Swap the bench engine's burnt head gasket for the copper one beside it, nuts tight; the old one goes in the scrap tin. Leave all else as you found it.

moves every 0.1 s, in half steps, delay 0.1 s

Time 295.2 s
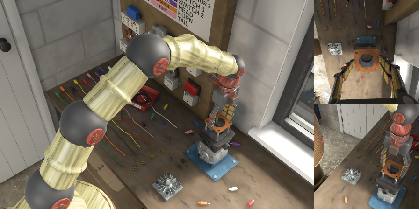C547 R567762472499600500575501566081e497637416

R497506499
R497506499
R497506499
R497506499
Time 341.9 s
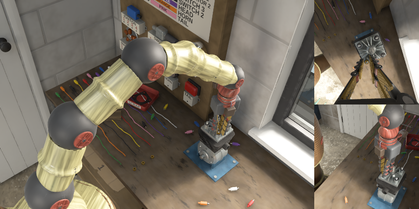C547 R565764462500600500590500543020e495636410

R494496496499386498500
R497496497500386500500
R497496497500386500500
R498498494502386499500
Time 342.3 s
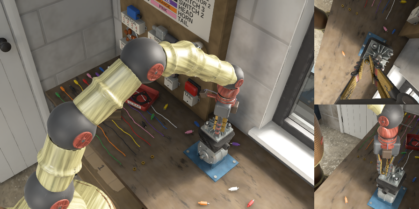C547 R565764462500600500526500597020e495636410

R498496494502388499500
R498496494499388498500
R499496496499386498500
R499496498501386497500
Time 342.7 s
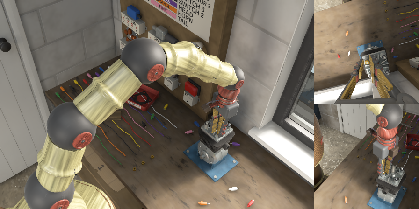C547 R565764461500600500444500583020e495636410

R499496498502386499500
R499496498499386498500
R501496497499388498500
R499496498499388498500
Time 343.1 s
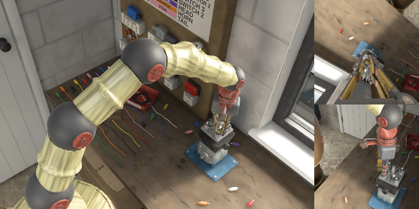C547 R566764461500600500401500512020e495636409

R499496498502386499500
R500496500502386499500
R500496500501386497500
R498496501499386498500
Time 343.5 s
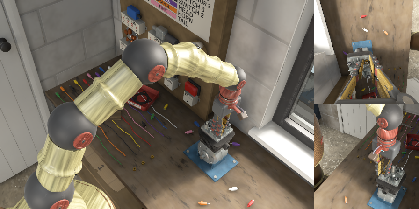C547 R566764461500600500426500433020e495636409

R496496501499394498480
R498496501500426500500
R497496499502460499500
R497496499502484499500
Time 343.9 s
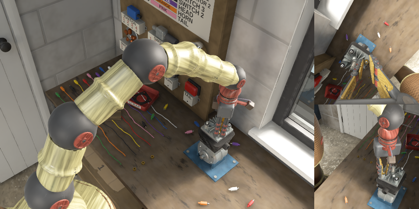C547 R566764461499600500483500401020e496637410

hold
hold
hold
hold
